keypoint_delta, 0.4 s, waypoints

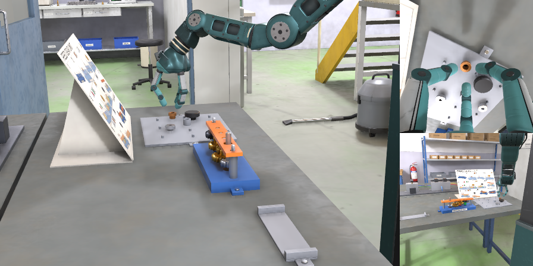R -88 369 1614, -6 100 3, 100 5 7, 37, tips 0 -26 152, 24 14 152, -23 13 152. Camera 429, -1 28 96, 100 2 0

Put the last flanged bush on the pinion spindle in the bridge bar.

R491518504522503495502497493t500503499i495497499m505497499
